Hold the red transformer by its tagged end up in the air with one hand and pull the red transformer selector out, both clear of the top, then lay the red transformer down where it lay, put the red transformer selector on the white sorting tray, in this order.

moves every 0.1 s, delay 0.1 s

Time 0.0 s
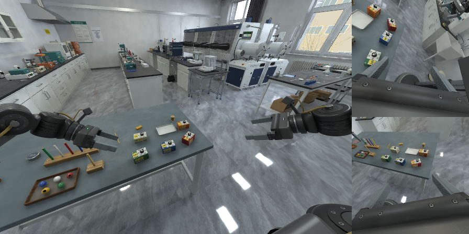C534 R578583347438559552561496579110e650533255 L438594337581556514540464416110e359565268 E481534

hold
R500502500 L500502500
R500507500e500508500 L500507500e500508500
R500515500e500516500 L500515500e500516500
R500522500e500521500 L500522500e500522500
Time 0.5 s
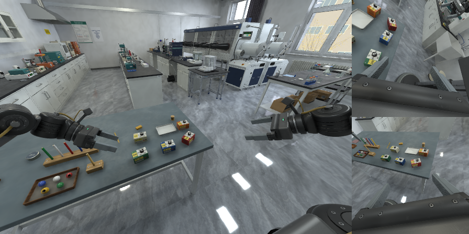C534 R578583347438559552561496579110e650532255 L438594337581556514540464416110e359564269 E481534

R500526500e500522501 L500526500e500524499
R500526500e500523501 L500527500e500524499
R500524500e500523500 L500524500e500523500
R500521500e500523500 L500521500e500522500
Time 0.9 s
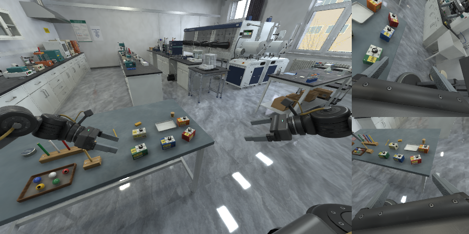C534 R578585347437559552561496579110e650532255 L438596337581556514540464416110e359565268 E481534

R500521499e500523500 L500521499e500522500
R500520500e500520500 L500520500e500520500
R500521500e500520500 L500520500e500520500
R500521500e500521500 L500521500e500521500
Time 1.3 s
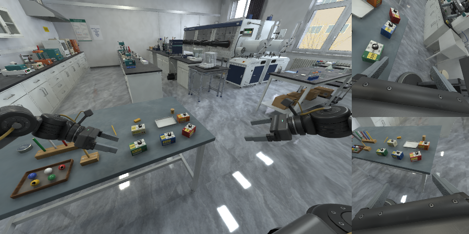C534 R578585347437559552561496579110e650532255 L438595337581556514540464416110e359565268 E481534

R500520500e500521500 L500521500e500521500
R500516500e500519499 L500516500e500519500
R500510500e499515499 L500509499e500513500
hold
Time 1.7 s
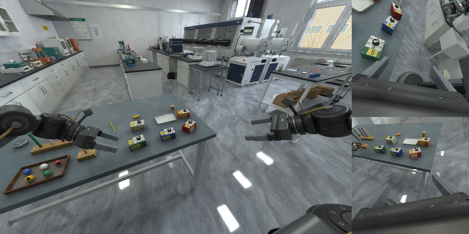C534 R578583347438559552561496579110e650532255 L438594337581556514540464416110e359565268 E481534

R500500499
hold
hold
hold
R497502502501499500482
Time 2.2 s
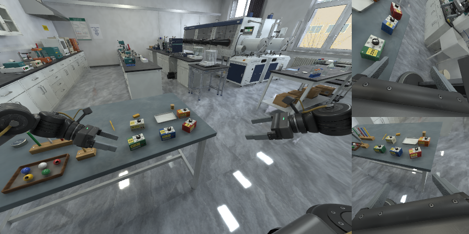C534 R578582347438559552561496579110e650533255 L438593337581556514540464416110e359565268 E481534

R493504504502498499500
R486507509503496499500
R480510513505494498500
R474514518507491497500
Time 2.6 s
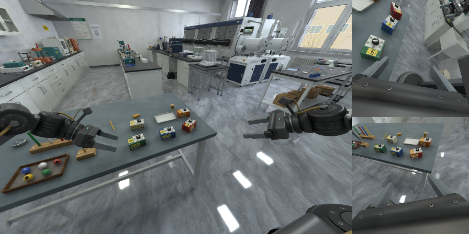C534 R575584349436558551559493581092e650535259 L438593337581556514540464416110e359565269 E481534

R468517521508489496500
R464518523507489495500
R463517523506489493500
R463516523505488491500
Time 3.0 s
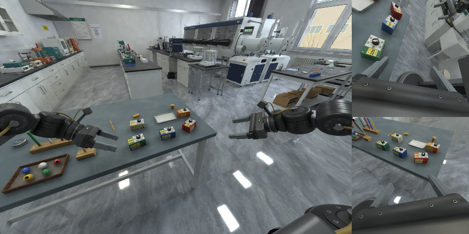C534 R562591358432556547546482587092e650546277 L438593337581556514540464416110e359565268 E481534

R463515523505487490500 L499500500
R463514523505487488500e465545563
R463514523504487485500e455534565
R462513522504486481500e444520568
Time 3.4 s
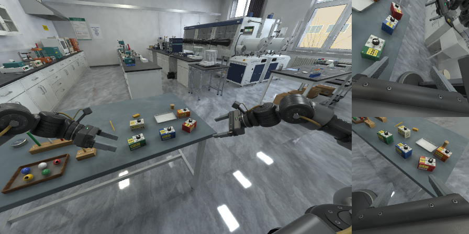C534 R547597367433563539525470592092e640567302 L438593337581556514540464416110e359565268 E481534

R462513521504485477500e439499565
R464512521504484474500e438477558
R467512521505484471500e435464551
R470511520506483468500e432450543 Le500500500
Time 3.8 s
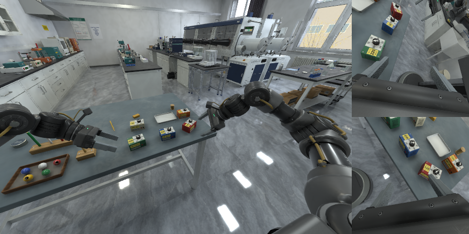C534 R531603377447580529493462592092e616569328 L438594337581556514540464416110e359565268 E481534

R474510519506483466500e429440533
R480508520507483465500e426440523
R484508520507483465500e422447514
R487507519507483466500e420456506
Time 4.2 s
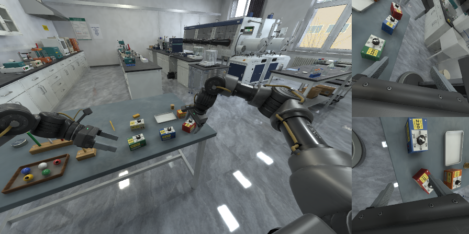C534 R519608385482595527453468582092e587546343 L438594337581556514540464416110e359565268 E481534

R489506517507484468500e421466499
R492504515506486472500e430475494
R494503512505489478500e441483492
R497502509503492485500e461489492
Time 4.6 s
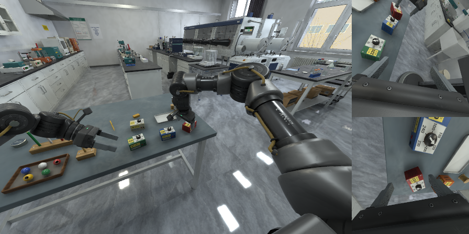C534 R514610392518592536425490565092e554531344 L438593337581556514540464416110e360565268 E481534

R499502505502495491500e476495495
R500501503501498496500e489498497
L501500500
hold
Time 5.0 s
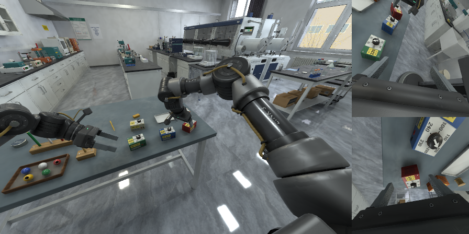C534 R513611395529587540419500558092e542528342 L438594337581556514540464416110e359565268 E481534

hold
R502504501
R504510504e499502501
R507518508500501500500e497505501
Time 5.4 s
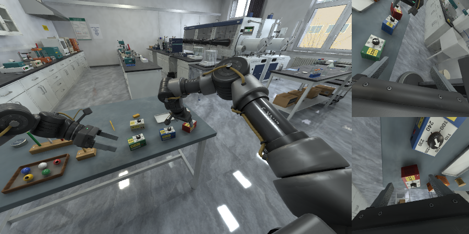C534 R513612395529587540419500559092e542529342 L438593337581556514540464416110e359565268 E481534

R508524511
R509527512500501500500
R510527513
R509523511
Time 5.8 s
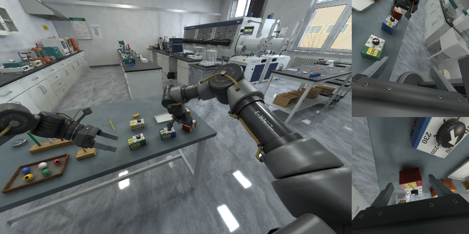C534 R517622400530587540420500560092e541533343 L438593337581556514540464416110e359565268 E481534

R507518508
R503511505
R502506502
R501502501
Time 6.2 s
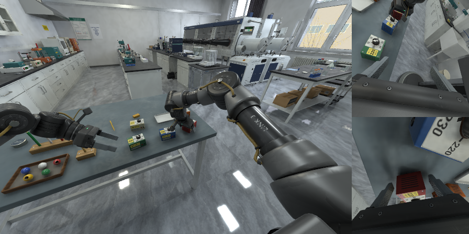C534 R519628403530587540420500560092e542539345 L438593337581556514540464416110e359565268 E481534

hold
hold
hold
R500500500500500500460
R500499500500500500460
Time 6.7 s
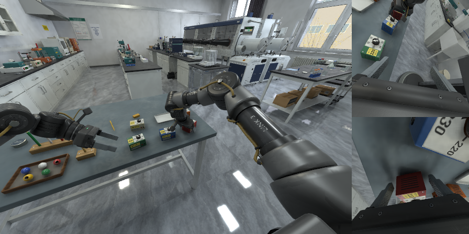C534 R520629403530587540420500560092e542540345 L438593337581556514540464416110e359565268 E481534

R500500499500500500460
R500500499500500500460
R500500500500500500460
R500500500500500500490
